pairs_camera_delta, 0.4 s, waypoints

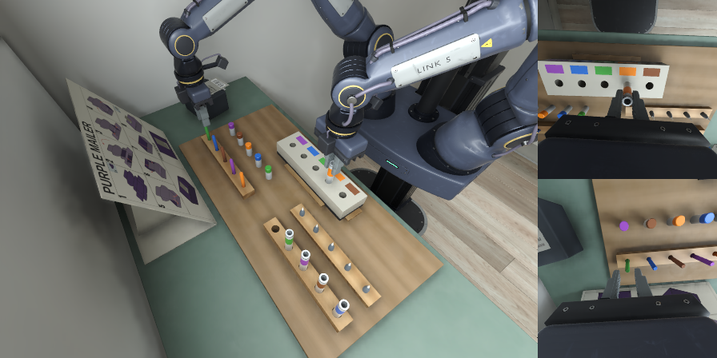R -188 -174 750, 4 60 80, 55 66 -52, 26. L 152 -30 623, 5 59 80, 50 68 -53, 16. Camera 611, -4 -60 -80

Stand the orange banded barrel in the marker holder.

R: position x=+0 y=+0 z=+0 | L: position x=+0 y=+7 z=+8 rotation rx=-0.4 ry=-2.1 rz=-2.2 grip=-6
